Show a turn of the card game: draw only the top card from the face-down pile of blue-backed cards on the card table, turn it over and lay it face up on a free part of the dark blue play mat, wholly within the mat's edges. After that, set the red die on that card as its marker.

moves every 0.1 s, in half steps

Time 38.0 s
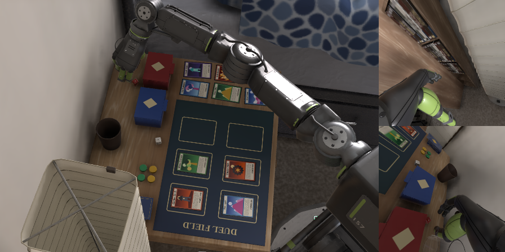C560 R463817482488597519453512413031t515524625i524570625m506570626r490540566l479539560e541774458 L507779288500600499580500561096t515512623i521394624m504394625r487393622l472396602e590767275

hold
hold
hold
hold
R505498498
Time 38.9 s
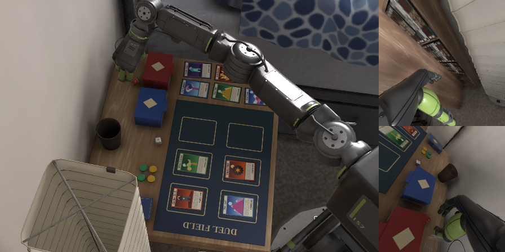C560 R464817482488597520453512413031t515524625i524570625m506570626r490540566l479539560e541774458 L507779288500600499580500561096t515512623i521394624m504394625r487393622l472396602e590767275

R507514499494498504500
R511524500493498506500
R511530500493498506500
R509532499494500504500
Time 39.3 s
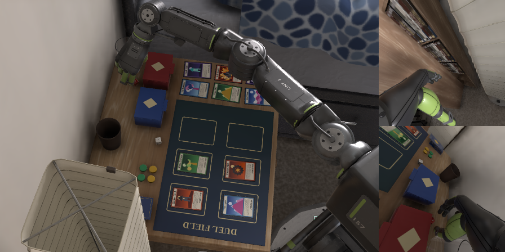C560 R465823482485598516454507411031t515524625i524570625m506570626r490540566l479539560e544773461 L507779288500600499580500561096t515512623i521394624m504394625r487393622l472396602e590767275

R505532498
R504528500
R503522499
R503516497
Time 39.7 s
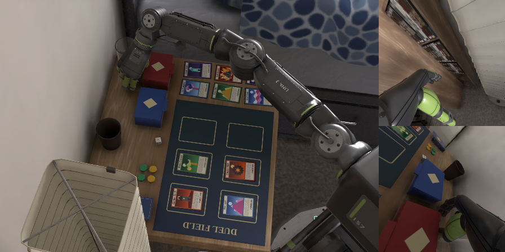C560 R465829482484598514454505412031t515524625i524570625m506570626r490540566l479539560e544774461 L507779288500600499580500561096t515512623i521394624m504394625r487393622l472396602e590767275

R503510497
hold
R503508499501498498500
hold
